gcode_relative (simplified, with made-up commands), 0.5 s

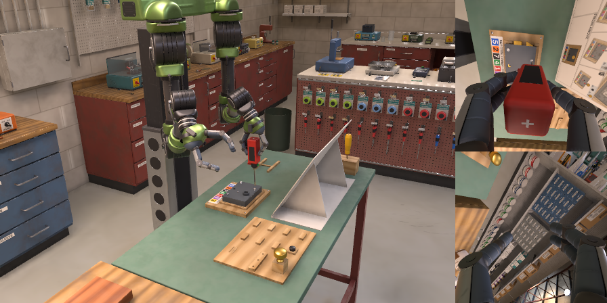R 453 -475 1263, 91 -6 -42, 35 66 67, 60, tips 0 -39 145, 12 38 146, -12 38 146. L 334 -19 1092, 0 0 -100, 100 -1 0, 36, tips 0 26 144, 12 -27 146, -12 -27 146. Base. Camera 1054 -1485 1760, -46 80 -38, 87 49 -3

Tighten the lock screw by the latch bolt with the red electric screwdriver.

T1 G91 G1 X0.0 Y0.4 Z0.2 A0.0 B0.0 C0.0 S60.5
T2 G91 G1 X0.2 Y0.0 Z-1.7 A0.0 B0.0 C0.0 S20.6
